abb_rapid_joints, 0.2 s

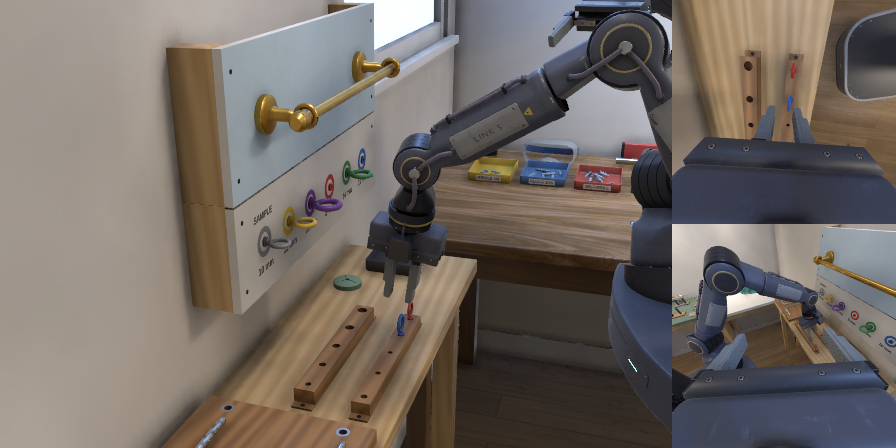R joints -21 -49 -15 113 23 73 127, 223 -210 458, 54 77 -35, 82 -58 -2, 110. L joints -50 55 -41 83 22 51 82, 525 -12 101, 12 -11 -99, -95 28 -15, 24. Torso joints 474. Camera 519 1079 638, 9 -93 -36, -100 -9 -3
T_ROB_R: MoveAbsJ [-20.6,-49.0,-14.6,112.5,22.7,73.3,127.3], vmax, fine, tool0;
T_ROB_R: g_MoveTo 110.0;
T_ROB_L: MoveAbsJ [-50.4,54.5,-41.0,83.5,22.1,50.9,81.9], vmax, fine, tool0;
T_ROB_L: g_MoveTo 24.3;
Set_torso [474.0];

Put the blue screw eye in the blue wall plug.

T_ROB_L: MoveAbsJ [-49.6,59.6,-41.8,77.1,20.3,59.6,85.2], vmax, fine, tool0;
